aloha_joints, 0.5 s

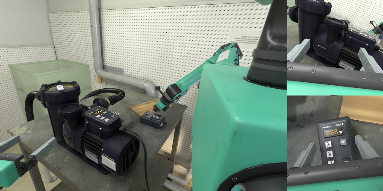R joints 47 113 -85 140 -148 39 76, 349 -504 78, 54 -13 -83, -25 -97 -1, 88. L joints 27 19 -13 107 -84 69 -41, 579 65 240, 14 -99 -7, -98 -15 10, 110. Torso joints 721. Base. Camera 197 288 534, 25 -89 -39, -96 -29 5
[0.480, 0.331, -0.222, 1.868, -1.463, 1.211, -0.721, 1.00, 0.824, 1.970, -1.479, 2.439, -2.589, 0.673, 1.329, 0.80, 0.721, 0.000, 0.000, 0.000]

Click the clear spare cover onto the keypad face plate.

[0.482, 0.331, -0.223, 1.869, -1.464, 1.211, -0.718, 1.00, 0.682, 2.121, -1.271, 2.324, -2.197, 0.532, 1.084, 0.80, 0.719, 0.000, 0.000, 0.000]
